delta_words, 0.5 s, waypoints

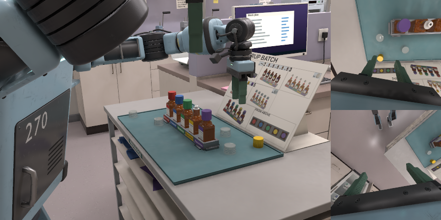R 50 57 554, 0 100 0, 9 0 100, 110. L 218 282 956, 0 100 -1, -13 1 99, 50. Base. Camera 457, -2 31 95, 100 5 0

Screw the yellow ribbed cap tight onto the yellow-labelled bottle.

R left 1 up 1 L right 65 down 82 near 10 ccw 33 B500500500
